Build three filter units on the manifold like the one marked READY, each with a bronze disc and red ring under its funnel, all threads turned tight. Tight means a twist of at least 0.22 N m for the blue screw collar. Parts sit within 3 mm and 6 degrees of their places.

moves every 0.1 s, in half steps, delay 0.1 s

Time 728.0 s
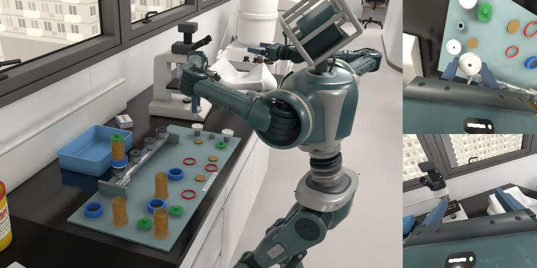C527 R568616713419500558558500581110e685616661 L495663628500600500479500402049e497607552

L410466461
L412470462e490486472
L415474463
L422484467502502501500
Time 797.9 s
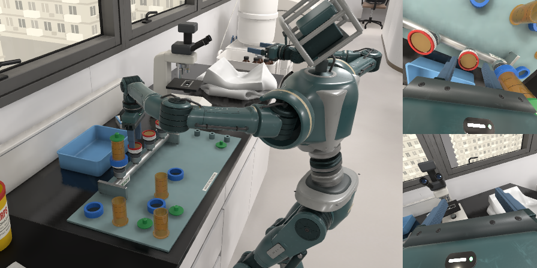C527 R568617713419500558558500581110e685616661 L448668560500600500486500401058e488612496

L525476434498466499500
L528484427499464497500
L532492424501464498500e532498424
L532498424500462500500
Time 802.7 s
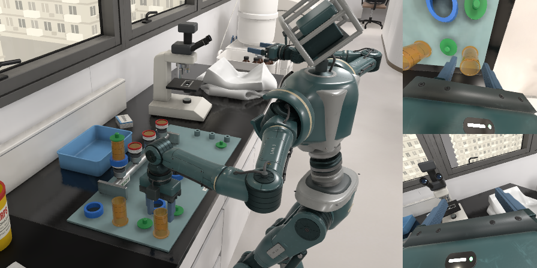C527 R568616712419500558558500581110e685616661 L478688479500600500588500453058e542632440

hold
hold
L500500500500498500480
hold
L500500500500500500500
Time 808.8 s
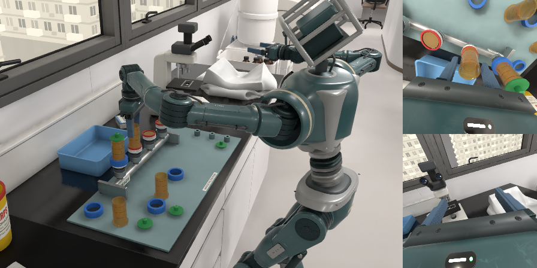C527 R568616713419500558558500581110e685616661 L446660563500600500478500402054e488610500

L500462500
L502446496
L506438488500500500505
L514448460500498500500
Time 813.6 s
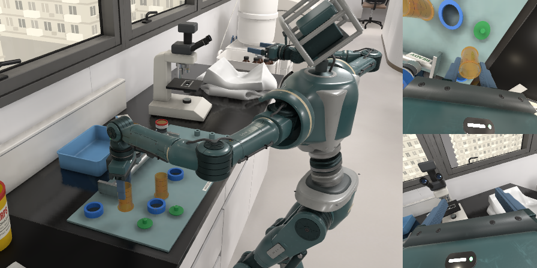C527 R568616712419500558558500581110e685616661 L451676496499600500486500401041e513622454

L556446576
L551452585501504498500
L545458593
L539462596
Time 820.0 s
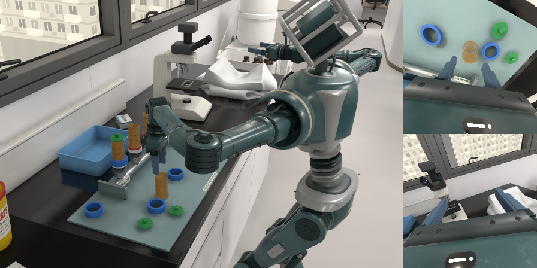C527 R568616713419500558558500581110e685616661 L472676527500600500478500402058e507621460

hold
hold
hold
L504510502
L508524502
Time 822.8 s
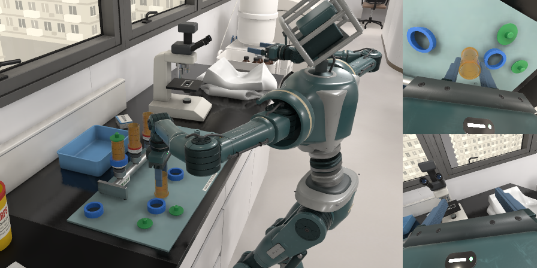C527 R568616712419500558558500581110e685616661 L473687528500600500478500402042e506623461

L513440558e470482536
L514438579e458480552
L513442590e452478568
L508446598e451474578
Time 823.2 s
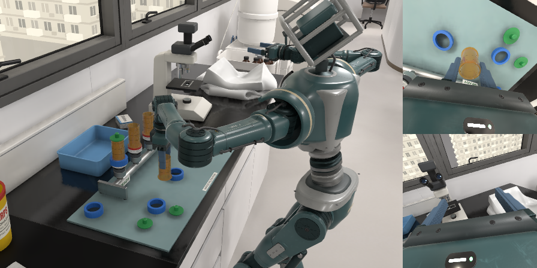C527 R568616712419500558558500581110e685616661 L476674539500600500478500402042e500619468

L504452601e455470589
L499456603
L494458605
L490460607
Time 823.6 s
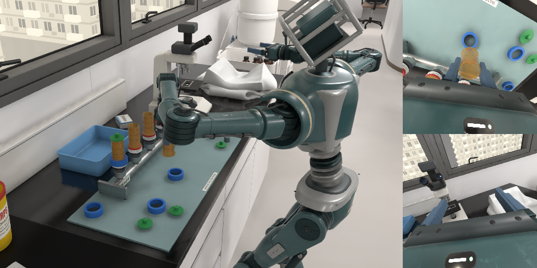C527 R568617713419500558558500581110e685616661 L477664560500600500479500402042e491613487

L487462608
L484466606
L479468606
L476470604
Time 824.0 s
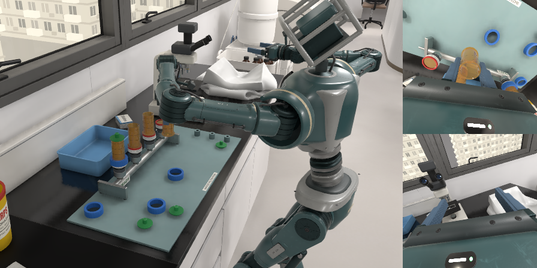C527 R568616713419500558558500581110e685616661 L474655586501600500479500402042e487608516

L472474603
L471482593
L470492581
L476502560
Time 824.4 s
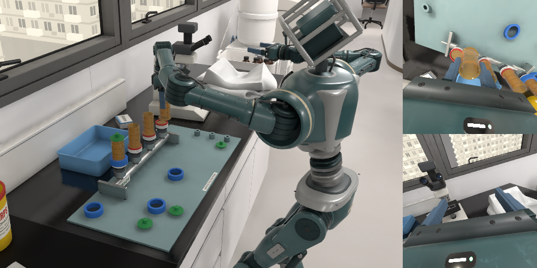C527 R568617713419500558558500581110e685616661 L470650605501600500479500402042e490606534

L483508538
L489508517
L495508506
hold
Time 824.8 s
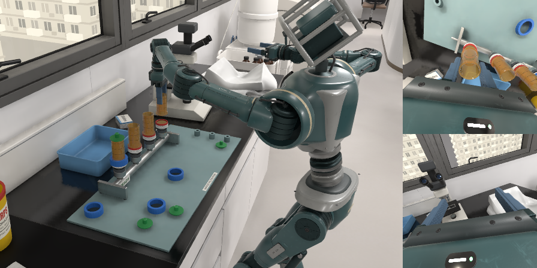C527 R568617713419500558558500581110e685616661 L466651615500600500479500402042e494607546

hold
hold
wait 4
L499510497
L497522496
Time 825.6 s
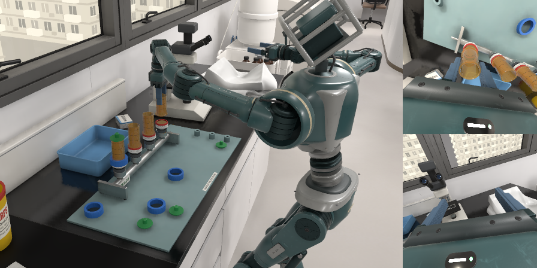C527 R568616713419500558558500581110e685616661 L466651615500600500479500402042e494607545

L499534497
L500538500
L500532500
L500524500
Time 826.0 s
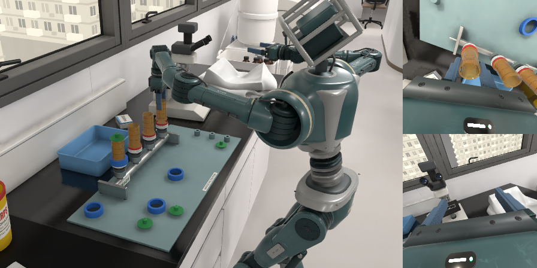C527 R568616713419500558558500581110e685616661 L466659614500600500479500402042e493611544

hold
L500506500
hold
hold
L500504500500500500511
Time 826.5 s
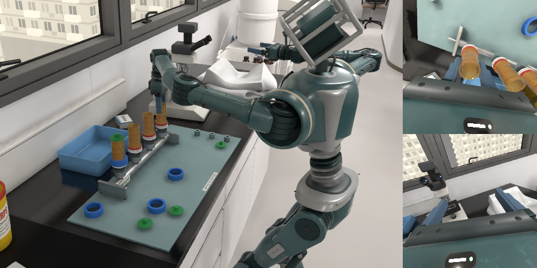C527 R568616712419500558558500581110e685616661 L466660614500600500479500402042e492611544

L500502500
L500498500
L500490500
L500476500
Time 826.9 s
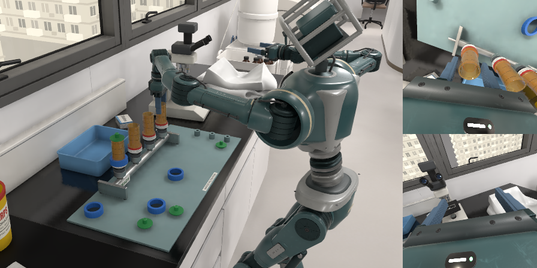C527 R568616713419500558558500581110e685616661 L465660614500600500479500402053e492611544

L500462500
L501446498
L505440491500502500523
L510448467
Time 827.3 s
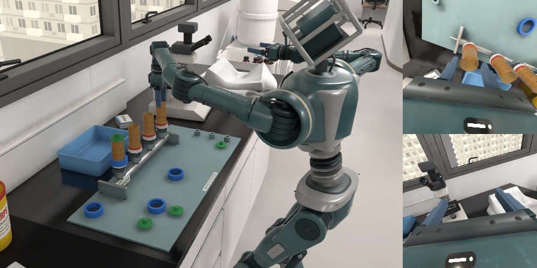C527 R568616713419500558558500581110e685616661 L466649613500600500478500402053e493606544

L518468439e480478425
L524498418
L529526409
L531546408
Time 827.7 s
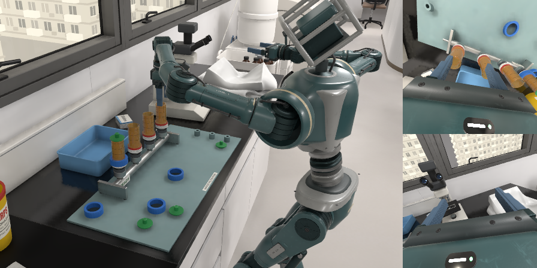C527 R568616712419500558558500581110e685616661 L470648598499600501478500402076e488605525

L530556410
L529562412
L528566413
L527568417
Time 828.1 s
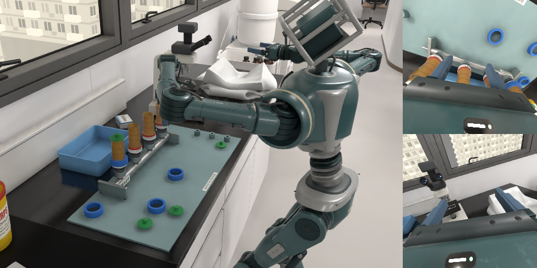C527 R568616712419500558558500581110e685616661 L476658581499600501478500403076e487609509

L525572421
L524574427
L521576432e518522438
L517574446
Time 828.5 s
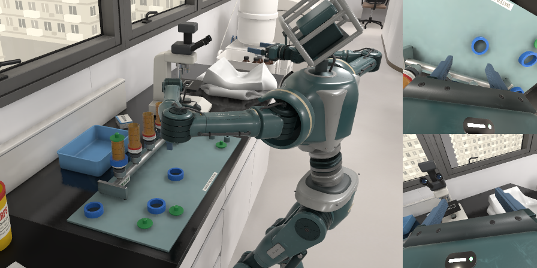C527 R568616712419500558558500581110e685616661 L481674565499600500478500403076e489617491

L513568462500498500500
L507554477
L504536488
L502520496
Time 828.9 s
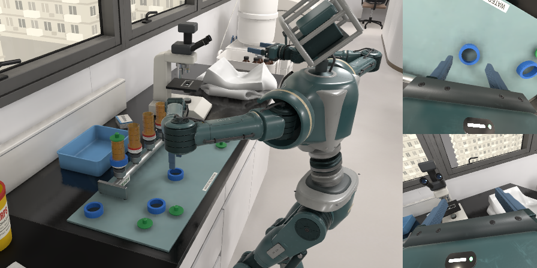C527 R568616713419500558558500581110e685616661 L483688557500600500478500402076e492621483

L501512498
hold
hold
hold
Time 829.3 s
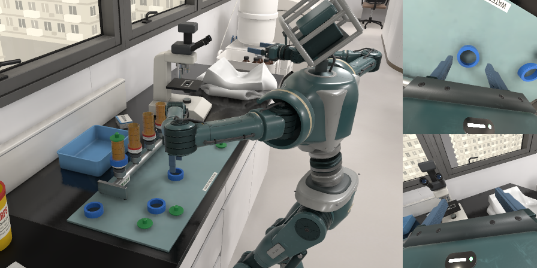C527 R568616713419500558558500581110e685616661 L483689557499600500478500402076e492622483

L498508504
L499520506
L499536506
L499544502
L499536502
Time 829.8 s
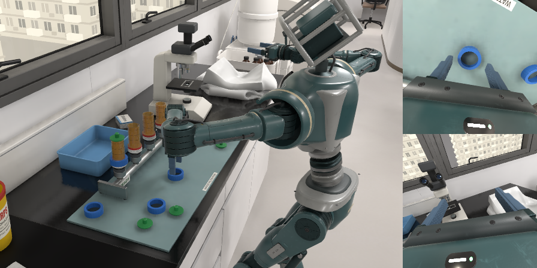C527 R568616713419500558558500581110e685616661 L483695558500600500478500402076e491624485

L500524500
hold
L500504500
hold
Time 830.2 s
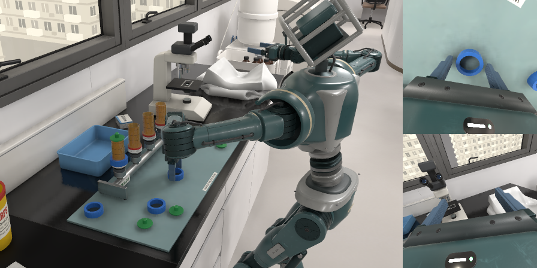C527 R568616713419500558558500581110e685616661 L483699558499600500478500402076e491625485

L500500500500500500480
hold
hold
hold
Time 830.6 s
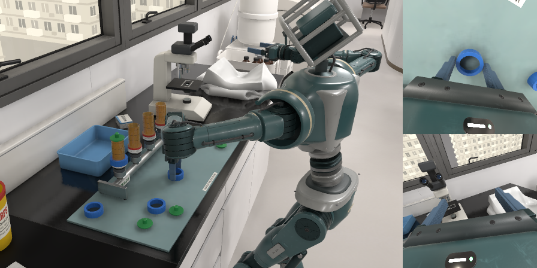C527 R568616713419500558558500581110e685616661 L483699558499600500478500402060e491625485

L500500500500500500495
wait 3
L500498500500500500490
L500492500
L499480502
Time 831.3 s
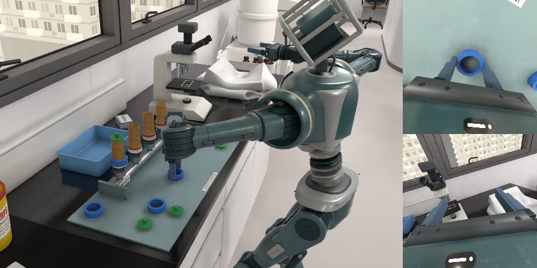C527 R568616713419500558558500581110e685616661 L483699558499600500478500402059e491625485

L500466504
L498448513
L493432523
L488422537
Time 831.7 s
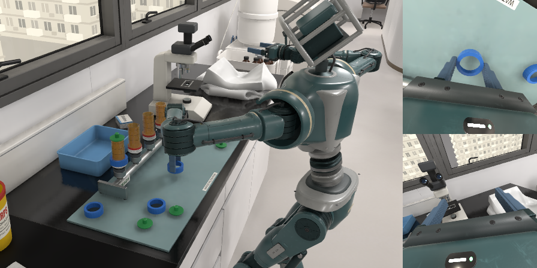C527 R568616712419500558558500581110e685616661 L483690560499600500478500402058e491623485

L484416548e486464545
L481418560
L478420565
L478424570
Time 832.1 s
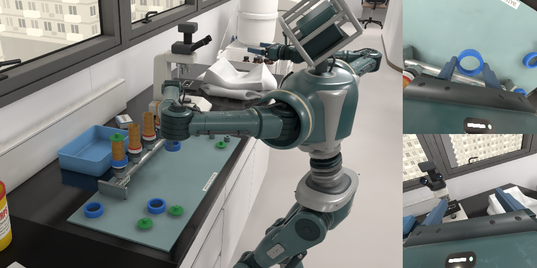C527 R568616712419500558558500581110e685616661 L479673571500600500479500402058e488617494

L477428571500502500500
L476432573
L474434577
L475438579
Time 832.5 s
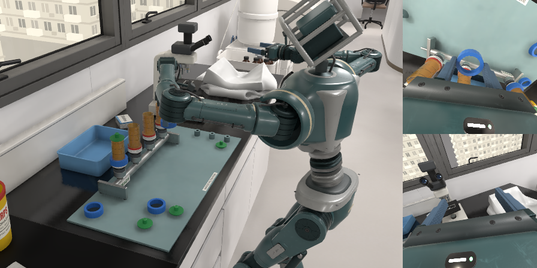C527 R568616712419500558558500581110e685616661 L474655588500600500478500402058e487609515

L474440581
L474448581
L473460578
L475478570
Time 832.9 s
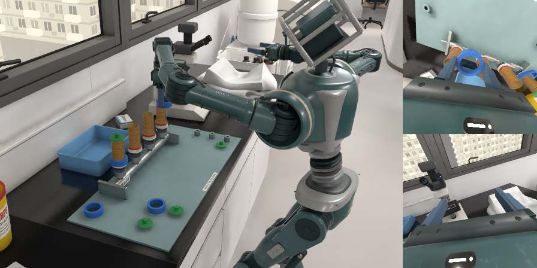C527 R568616713419500558558500581110e685616661 L469645604501600500478500402058e489605530

L479496559
L486514536
L494522517
L497518505
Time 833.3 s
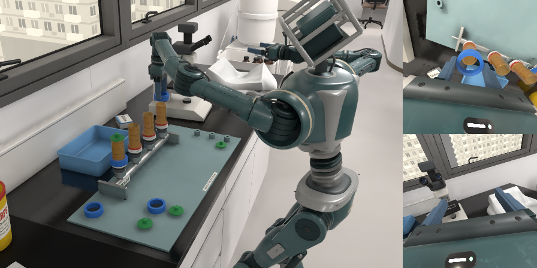C527 R568617713419500558558500581110e685616661 L466645614500600500478500402058e495604546

L497510501
hold
hold
hold
hold
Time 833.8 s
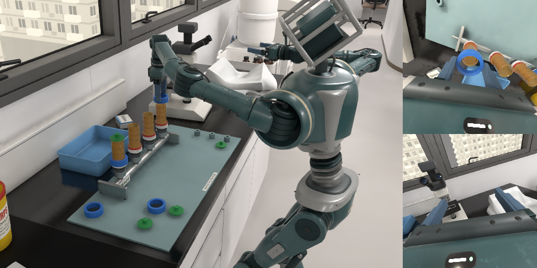C527 R568616713419500558558500581110e685616661 L465647614500600500478500402058e495605546

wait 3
L500508500
L498518499
L498530499
L500534500
L500530500
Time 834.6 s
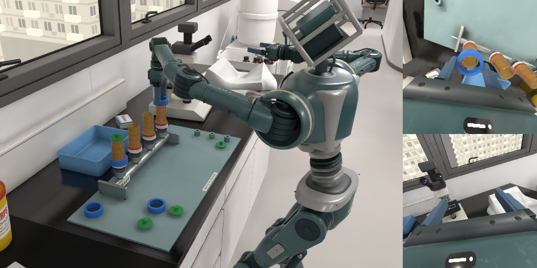C527 R568616713419500558558500581110e685616661 L465650614500600500478500402058e494607545

L500520500
L500510500
hold
hold
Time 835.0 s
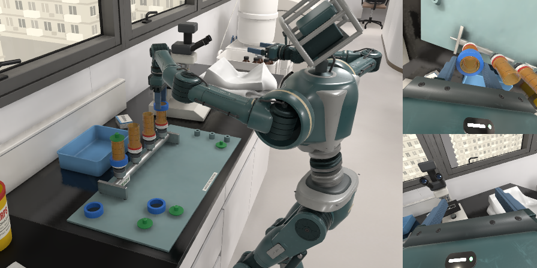C527 R568616713419500558558500581110e685616661 L465655614500600500478500402058e493609545

hold
L500506500
L500516500
L500532500
L500542500
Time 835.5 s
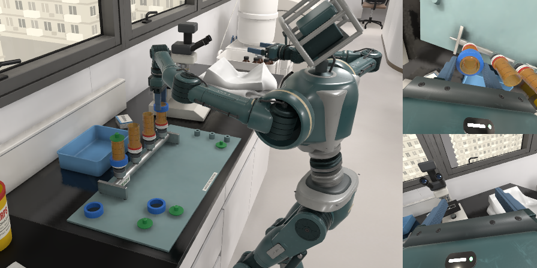C527 R568616713419500558558500581110e685616661 L465657614500600500478500402058e493610545

L502548501
L502548501
L502542501
L500534500
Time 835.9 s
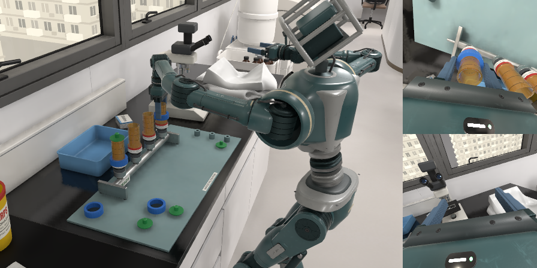C527 R568616712419500558558500581110e685616661 L465666614500600500478500402058e492615544

L500526500
L500518500e500500500
hold
hold
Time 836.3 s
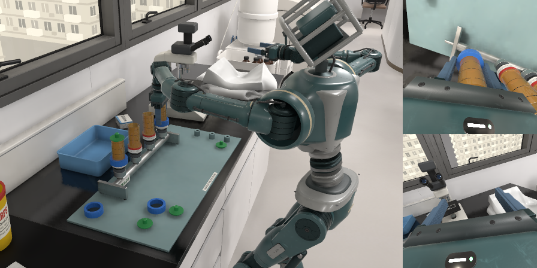C527 R568616713419500558558500581110e685616661 L466672615500600500478500402059e492616544

hold
L500504500500498500512
hold
L498502499
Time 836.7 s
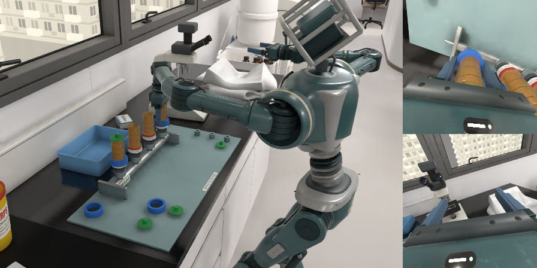C527 R568616712419500558558500581110e685616661 L466672615499600500479500402064e492616544

L498498499
hold
L500496500
L500490500
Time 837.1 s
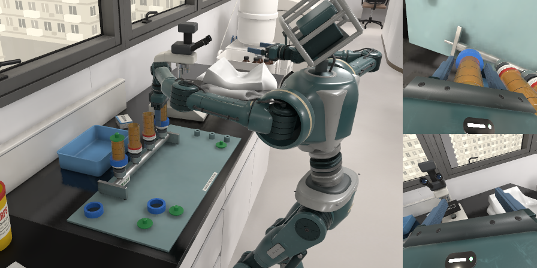C527 R568616712419500558558500581110e685616661 L465672614500600500479500402070e492616544

L500476500
L500460500
L500440500
L502422501
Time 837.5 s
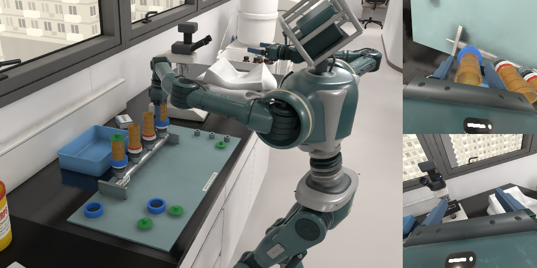C527 R568616713419500558558500581110e685616661 L465666614500600500479500402070e492614544

L501412498500502500500
L501414489500502500505
L502436461
L502462429
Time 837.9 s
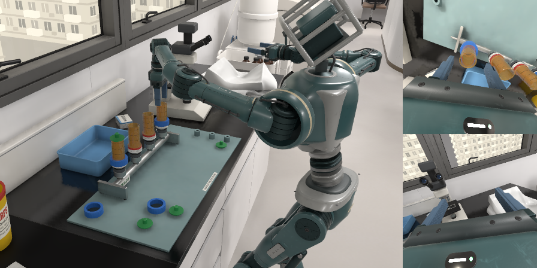C527 R568617713419500558558500581110e685616661 L466647611500600501478500402075e493604541

L503490407
L505508397
L507524394
L506532395
